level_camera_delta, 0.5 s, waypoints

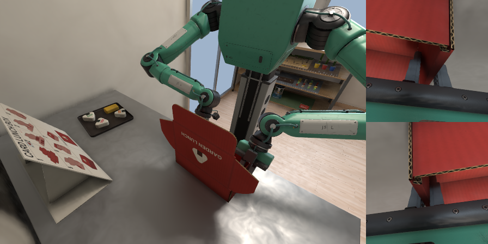R 31 527 518, -34 87 -36, 73 0 -69, 9. L 198 521 353, -37 86 -35, 72 3 -69, 20. Base. Camera 570, 0 62 79, 100 0 0

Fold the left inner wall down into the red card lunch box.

R500505500500500500498 L500510501500499496512 B500500500
